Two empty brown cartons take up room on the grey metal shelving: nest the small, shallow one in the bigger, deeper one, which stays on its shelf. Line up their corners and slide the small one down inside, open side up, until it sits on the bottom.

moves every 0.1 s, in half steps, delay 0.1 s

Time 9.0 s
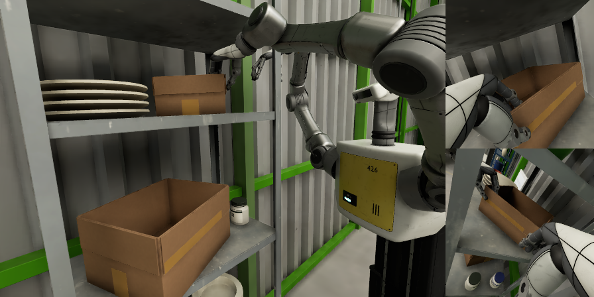C509 R553463507494599492404492474104t509490633i525612635m507613635r489613631e602488561 L500476441485584553581541459009t516466634i525435635m506447634r489444631e578481339

L457498446503500500500t499486496i499507498m500504498
L467500457501502498500t499487496i499506498
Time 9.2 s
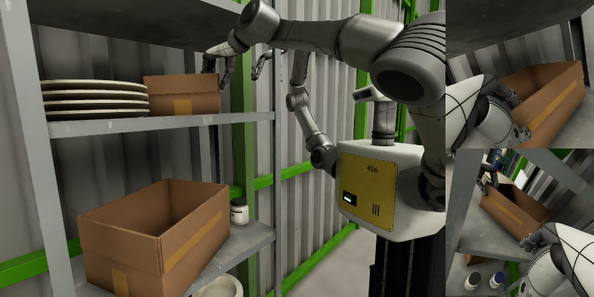C509 R552464507494599492404492474104t509490633i525612635m507613635r489613631e602488561 L494476434486583554582541459009t516466634i525435635m506447634r489443631e575485338

L477500470t499488496
L490500483t499487496i499507498
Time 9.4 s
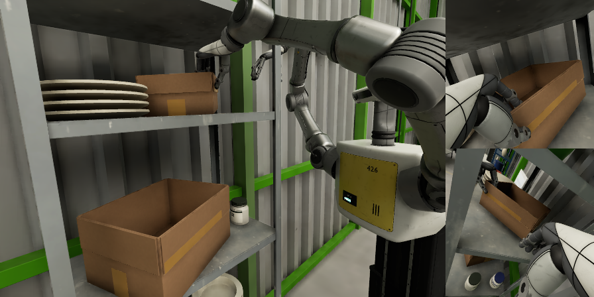C509 R552463507494599492404492474104t509490633i525612635m507613635r489613631e602488561 L492476432487583554581540458009t516466634i525435635m506447634r489444631e574486338

L497500493502498501500t498487496i499506498
Lt498487496
